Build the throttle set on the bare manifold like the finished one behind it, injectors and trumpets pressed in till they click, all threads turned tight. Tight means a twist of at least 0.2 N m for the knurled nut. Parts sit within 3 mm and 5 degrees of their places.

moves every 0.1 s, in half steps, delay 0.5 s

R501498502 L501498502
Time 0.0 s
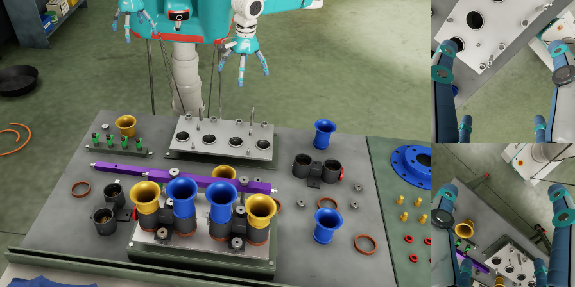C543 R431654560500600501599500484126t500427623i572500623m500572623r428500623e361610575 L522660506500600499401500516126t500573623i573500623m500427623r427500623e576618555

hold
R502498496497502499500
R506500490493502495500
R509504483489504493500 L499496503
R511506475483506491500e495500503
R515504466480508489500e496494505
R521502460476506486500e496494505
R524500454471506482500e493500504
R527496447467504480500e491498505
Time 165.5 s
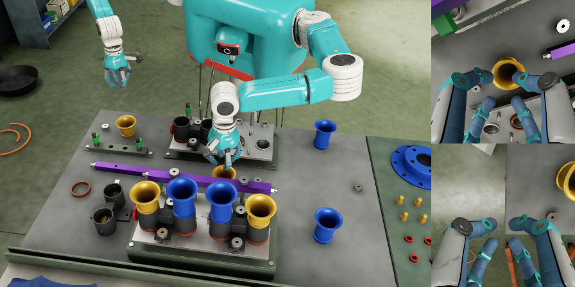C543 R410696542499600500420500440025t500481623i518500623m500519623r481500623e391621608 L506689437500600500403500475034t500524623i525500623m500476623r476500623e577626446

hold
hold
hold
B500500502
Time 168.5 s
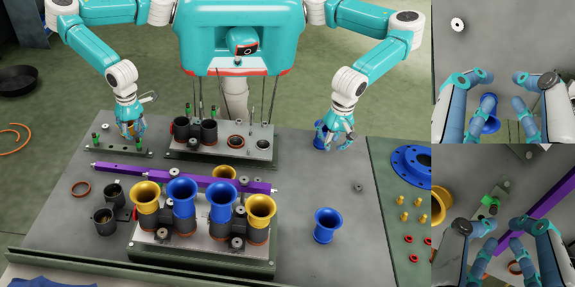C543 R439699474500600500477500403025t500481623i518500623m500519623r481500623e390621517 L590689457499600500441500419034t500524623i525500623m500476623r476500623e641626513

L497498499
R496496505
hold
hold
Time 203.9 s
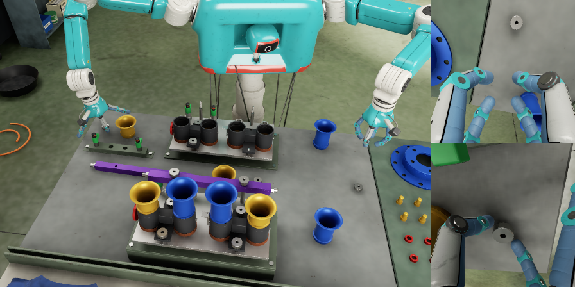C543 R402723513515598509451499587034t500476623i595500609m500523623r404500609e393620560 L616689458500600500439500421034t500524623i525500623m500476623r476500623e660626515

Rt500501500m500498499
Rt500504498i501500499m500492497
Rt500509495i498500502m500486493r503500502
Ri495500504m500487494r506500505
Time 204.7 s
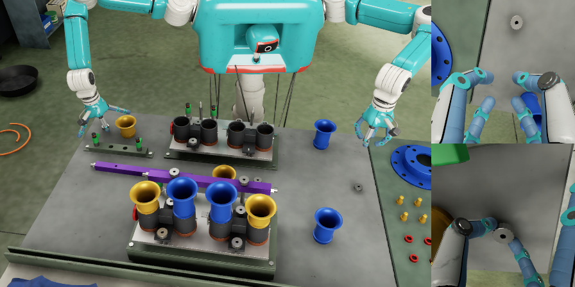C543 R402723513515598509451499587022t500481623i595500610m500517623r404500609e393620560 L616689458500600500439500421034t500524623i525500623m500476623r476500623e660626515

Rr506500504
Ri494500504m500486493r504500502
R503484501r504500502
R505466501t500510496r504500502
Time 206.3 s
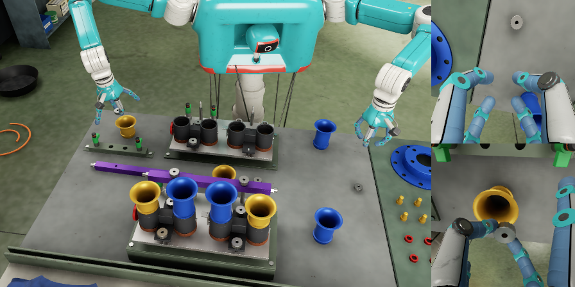C543 R424698505513598512435499576020t500483622i582500619m500516622r425500622e394616559 L616689458500600500439500421034t500524623i525500623m500476623r476500623e660626515

R597474467499482498500
R596480465499482498500
R597486464500482500500
R600490465500482500500
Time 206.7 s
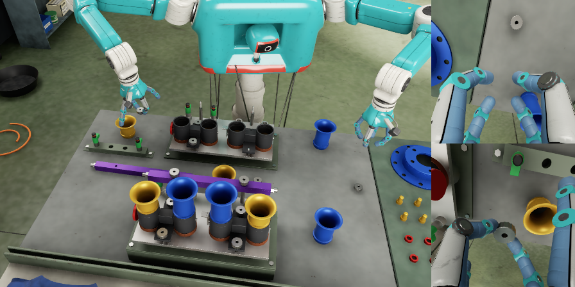C543 R445692497511598513425499566020t500483622i582500619m500516622r425500622e398618543 L616689458500600500439500421034t500524623i525500623m500476623r476500623e660626515

R600494465499482498500e570506418
R598496466499482498500
R597496467500482500500
R598496466500480500500
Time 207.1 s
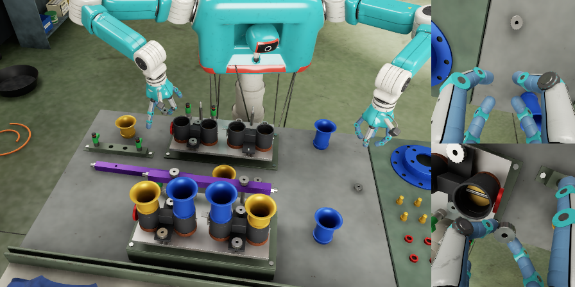C543 R466687490509598515417500555020t500483622i582500619m500516622r425500622e408620523 L616689458500600500439500421034t500524623i525500623m500476623r476500623e660626515

R600496465499482498500
R598498466497482499500
R597506467497482499500
R595518468500482500500
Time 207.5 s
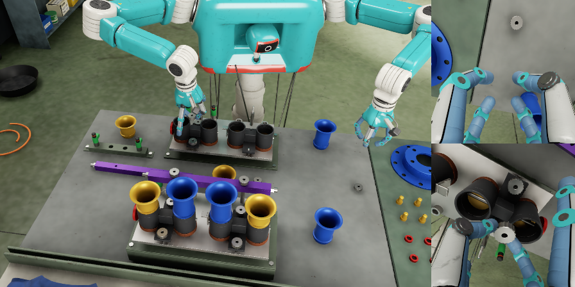C543 R488687482507598516410500543020t500483622i582500619m500516622r425500622e424622506 L616689458500600500439500421034t500524623i525500623m500476623r476500623e660626515

R581536472500482500500
R564550479497484499500
R540550489497490499500
R518544494
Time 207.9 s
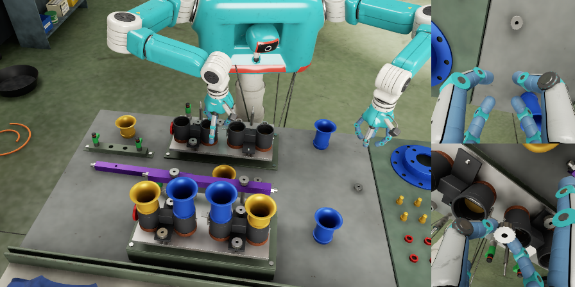C543 R509687473505598517404500530020t500483622i582500619m500516622r425500622e445625495 L616689458500600500439500421034t500524623i525500623m500476623r476500623e660626515

R504526500
hold
hold
hold
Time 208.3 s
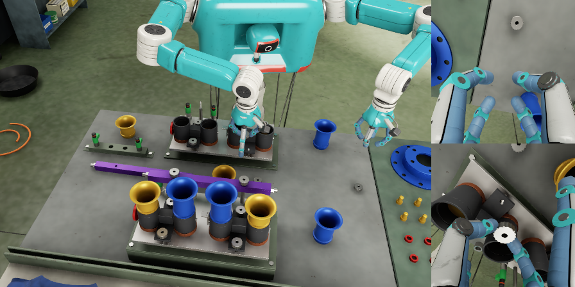C543 R526696468503598517402500517020t500483622i582500619m500516622r425500622e462632491 L616689458500600500439500421034t500524623i525500623m500476623r476500623e660626515

hold
R498496501
hold
hold
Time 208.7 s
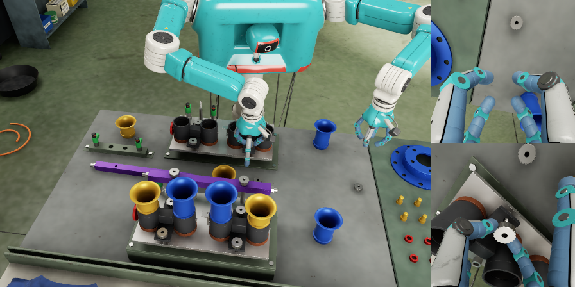C543 R527701467503598517401500517020t500483622i582500619m500516622r425500622e463634491 L616689458500600500439500421034t500524623i525500623m500476623r476500623e660626515

hold
R499500503
R499506505
R497508506
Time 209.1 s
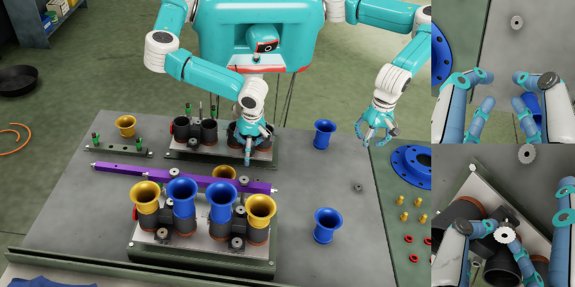C543 R527701467503599517401500517020t500483622i582500619m500516622r425500622e463634491 L616689458500600500439500421034t500524623i525500623m500476623r476500623e660626515

R498508504
R499508503
R501508502
R501508502
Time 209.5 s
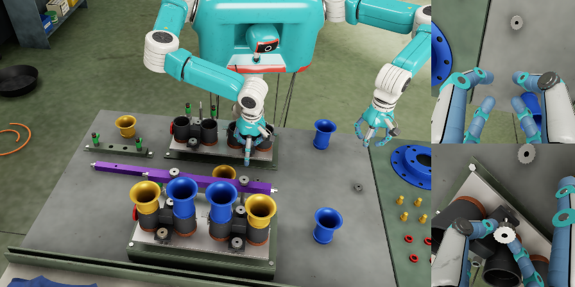C543 R527702467503599517401500517020t500483622i582500619m500516622r425500622e462634491 L616689458500600500439500421034t500524623i525500623m500476623r476500623e660626515

R499506503
hold
R498498501
hold
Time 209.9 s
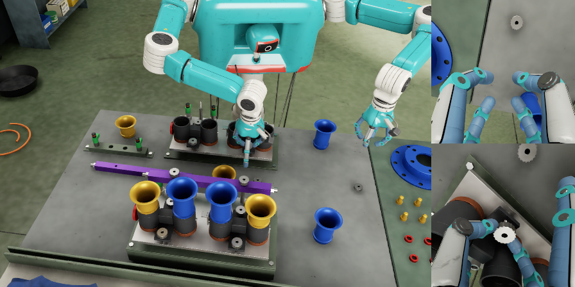C543 R527704468503598517401500517020t500483622i582500619m500516622r425500622e462636491 L616689458500600500439500421034t500524623i525500623m500476623r476500623e660626515

Lm500499500r499500500
Lt500505502i507500502m500495502r492500502
Lt500519505i523500505m500481505r476500505
Lt500536503i554500496m500464503r445500496
Lt500540498i559500486m500459498r440500487
Lt500530495i546500482m500468495r454500482
Lt500515496
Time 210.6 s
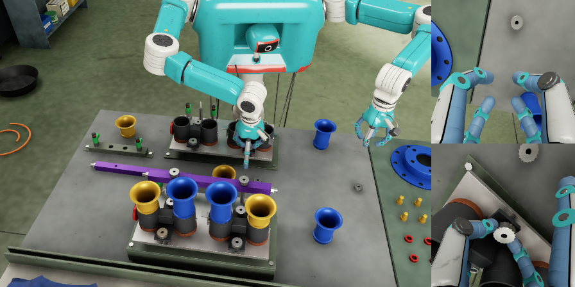C543 R527705468503598517401500517020t500482622i582500619m500516622r425500622e462637491 L616689458500600500439500421035t500524623i525500623m500476623r476500623e660626515

Li512500492r491500493
Lr494500495
Rt500510495m500487494 Lt500498500m500502500r494500495
Rt500504498m500495498 L500498500t500488500i501500499m500511500
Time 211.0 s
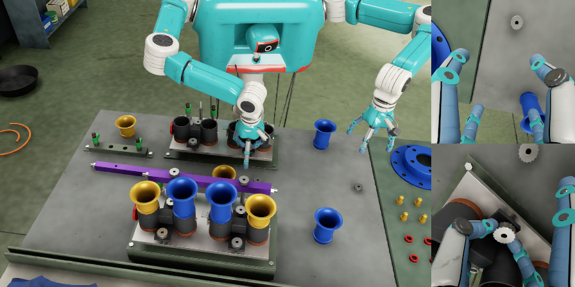C543 R527705468503599517401500517020t500482622i582500619m500516622r425500622e462637491 L616689458500600500439500421111t500563626i578500620m500439626r420500620e660626515

Rt500499500m500501500 L499500498m500512500r498500498
Rt500498500m500502500 L498504497499500498500t500490499m500511499
Rt500497500m500503500 L497506495t500493499m500511499
R501484502t500497500m500504500 L496506493499500498500t500494500m500512500
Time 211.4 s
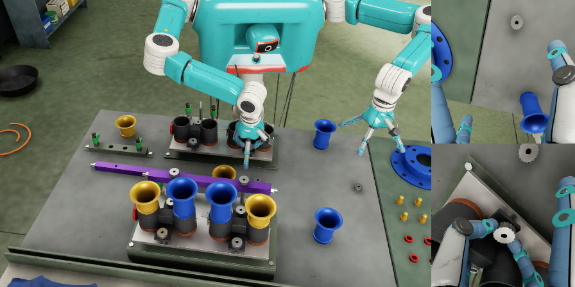C543 R527705468503599517401500517020t500482622i582500619m500516622r425500622e462637491 L616689458500600500439500421126t500572623i596500609m500428623r406500611e660626515

R501464502 L496506493t500495500m500513500
R497444502500498500500i503500498m500503500r495500498e494464501 L498508492497500499500t500495500m500513500
R488434503i507500495m500503500r488500494 L498510492496500498500t500493500m500512500
R469444502498500501500t500499500i507500495r484500490 L497510490t500492500m500512500
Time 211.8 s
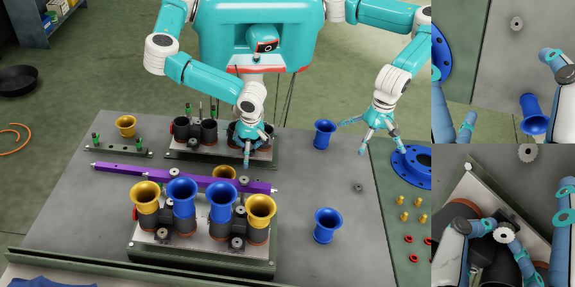C543 R526705468503599517401500517024t500480623i582500619m500517622r425500622e462637491 L616690457500600500439500421105t500559623i596500609m500441623r404500609e660626514

R447464501496500500500i508500494r487500491 L496512489498502497500t500492500m500512500
R422478501494500501500i508500493m500501501r490500492 L495514487498502497500t500492500m500512500
R403488501492500502500i507500494 L494516485496500498500t500490500m500512500
R393494500492500502500r496500497 L495516484496500498500t500488500m500505500
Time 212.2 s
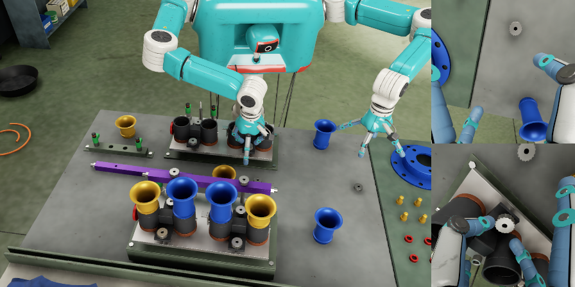C543 R526697468503599517401500516030t500477623i583500618m500521622r422500621e461630491 L615692455501600499439500421083t500552623i596500608m500456623r404500608e658628513

R391494499492500502500 L496518486497500495500t500488500m500505500
R391494499492500502500r499500499 L495520484497500495500t500488500
R392498501492500502500 L495522484496500498500t500493498i499500501m500512496r501500501
R396502500492500502500e430488550 L496522486496500498500t500498500i501500500m500501500r499500500
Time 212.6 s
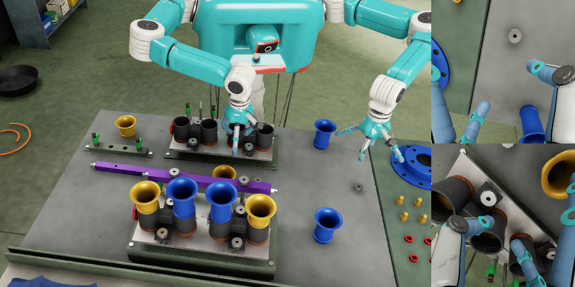C543 R512690467502599513401500516033t500477623i592500612m500523623r407500611e446626495 L614696452504600497438500421059t500542623i596500608m500470623r404500608e655630510

R403504501492500502500 L495522487497500495500t500493498i499500501m500508497r501500501
R424502500492500502500 L495520487497502495500t500483493i497500503m500519490r503500503
R444504500 L496520489496502498500t500500501i500500499m500497501r500500499
R468500500498500501500 L498520489496500498500t500505503m500490504r498500498
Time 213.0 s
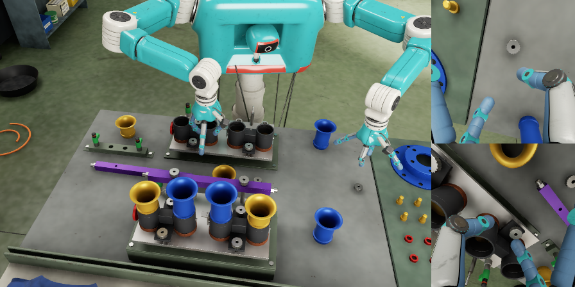C543 R488690467501600507401500516033t500477623i596500609m500523623r404500609e427624504 L613700448507600495439500421038t500527623i596500608m500476623r404500608e652633508

L498518489t500508504
L497516490498500497500i502500498r497500497
L498514492i502500498r497500497
L499512494496500498500i502500498
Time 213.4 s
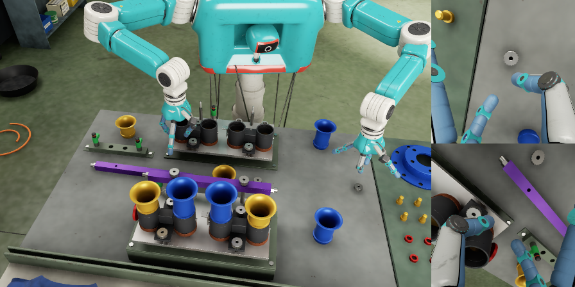C543 R469691466500600501401499516033t500477623i596500609m500523623r404500609e416623513 L612706445510599493438500422012t500515619i594500610m500490617r406500610e649636506

L497510495i502500498r498500498
L497508495i502500498
L498508497499500498500i502500498
L498506497i502500498
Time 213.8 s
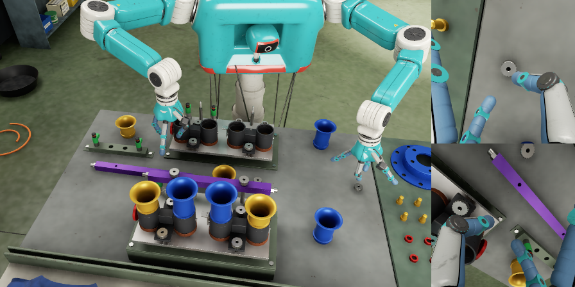C543 R466691466499600501401499516033t500477623i596500609m500523623r404500609e415623514 L612710442512599491438500421033t500523623i593500611m500477623r406500610e646638504

L499504498499502498500i502500498r498500498
L500502500
hold
Li504500497r498500498
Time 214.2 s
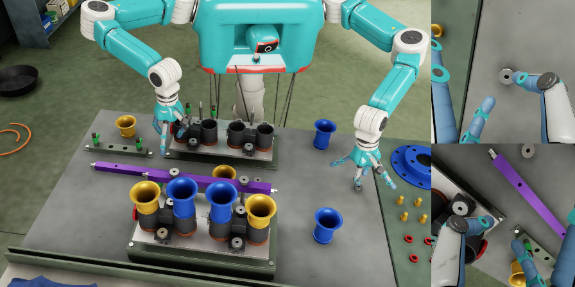C543 R467691466499600501401499516033t500477623i596500609m500523623r404500609e415623514 L611713440513599490438500421034t500524623i592500613m500476623r406500611e644640503

hold
hold
L500504500i503500497r498500498
L500514500i503500497
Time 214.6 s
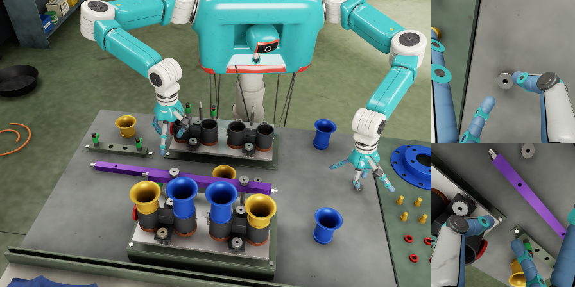C543 R467691466499600501401499516033t500477623i596500609m500523623r404500609e415623514 L611715440514599489437500422034t500524623i590500614m500476623r407500611e644641503

L501522502498498501500i503500497r496500496
L499524503
L498520501
L500516500
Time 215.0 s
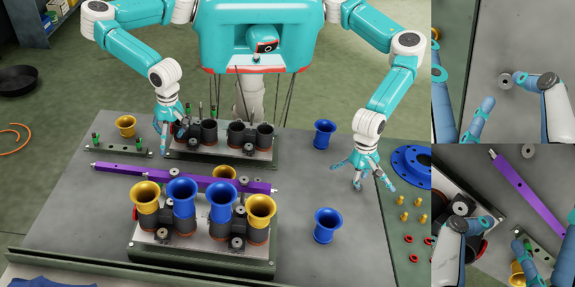C543 R467691466499600501401499516033t500477623i596500609m500523623r404500609e415623514 L611715440514599489437500422034t500524623i593500611m500476623r408500612e643641503

L501508502
hold
Lt500497500m500502500r496500496
Lt500495500m500505500
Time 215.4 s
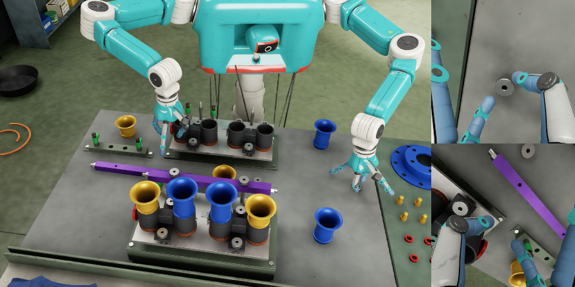C543 R467691466499600501401499516033t500477623i596500609m500523623r404500609e415623514 L611720440513599489438499421034t500524623i593500612m500476623r408500612e642644503

Lt500495500
Lt500495500m500505500
Lt500497499i503500497m500504499r497500497
Lt500493497i501500499m500509496r498500498
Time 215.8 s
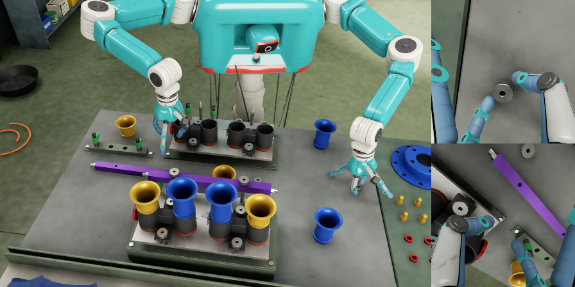C543 R467691466499600501401499516033t500477623i596500609m500523623r404500609e415623514 L611722440513599489438499421034t500523623i593500611m500476623r408500612e642645503

Lt500491495i498500502m500513493r502500501
Li496500503r504500503
Lt500491496i495500503m500513494r505500504
Lt500490496i496500503m500514494r505500504
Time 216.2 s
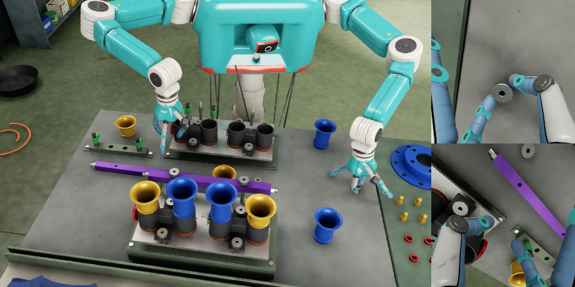C543 R467691466499600501401499516033t500477623i596500609m500523623r404500609e415623514 L611722440513599489438499421024t500518624i593500611m500481623r407500612e642645503

Lt500489495i494500504m500515493
Lt500488494i494500504m500517492r505500503
L499484503i497500502
L496464505i498500501
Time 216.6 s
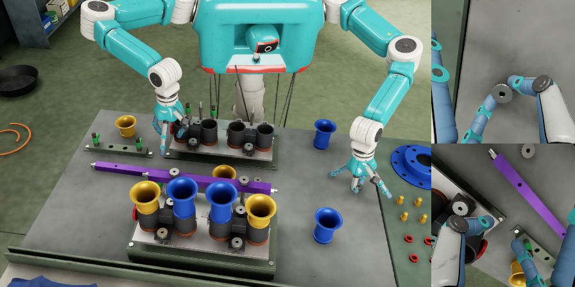C543 R467691466499600501401499516033t500477623i596500609m500523623r404500609e415623514 L611722440513599489438499421021t500517623i589500614m500482622r410500613e642645503

L479450512498506501500r506500504
L461444525500514500500r506500503
L441448539500520500500i498500501r505500503
L424452549500524500500
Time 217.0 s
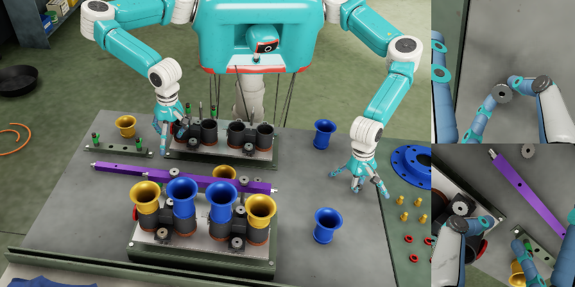C543 R467691466499600501401499516033t500477623i596500609m500523623r404500609e415623514 L611722440513599489438499421021t500516623i583500619m500482622r411500615e643644503

L417456553500526500500i497500501r503500502
L414454555500528500500
L415456556500526500500i497500501r501500500
L415456556500526500500i497500501e467470487
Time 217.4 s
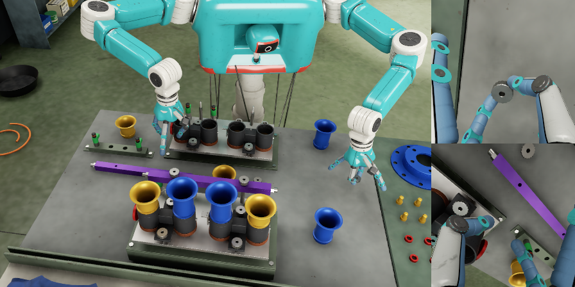C543 R467691466499600501401499516033t500477623i596500609m500523623r404500609e415623514 L605711443512599488433499426021t500516623i582500619m500482622r419500619e644638503

L416456554500526500500
L416456554500526500500i498500501r502500501
L417456555502526499500
L417456555500526500500
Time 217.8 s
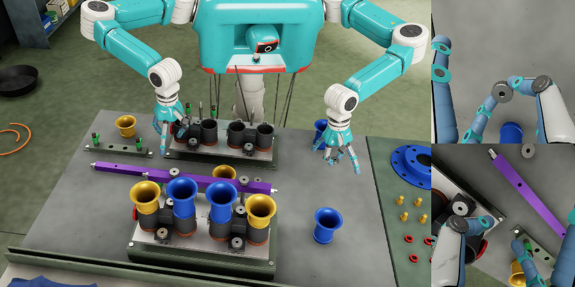C543 R467691466499600501401499516033t500477623i596500609m500523623r404500609e415623514 L587702455510598485419499441021t500516623i578500620m500482622r422500621e640632501

L416458554500526500500
L414458555501528502500
L415464556501526502500
L415470556500526500500
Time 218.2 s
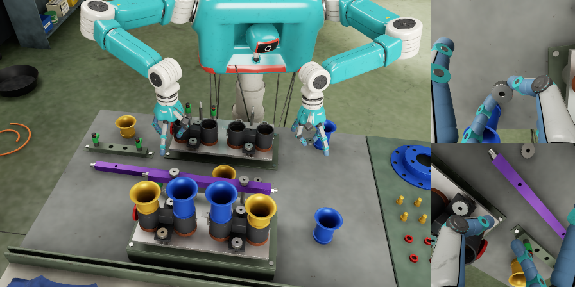C543 R467691466499600501401499516033t500477623i596500609m500523623r404500609e415622514 L568693467507598483409499458021t500516623i576500622m500482622r423500621e630626498

L421484551500524500500
L431502545500520500500
L454530532500514500500
L473552518500510500500
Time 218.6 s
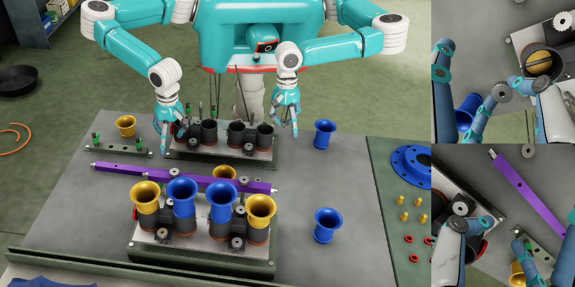C543 R467691466499600501401499516033t500477623i596500609m500523623r404500609e415622514 L549685478503598483403499478021t500516623i575500622m500482622r424500622e617622496

L489556509
L498548504
L499528503
hold
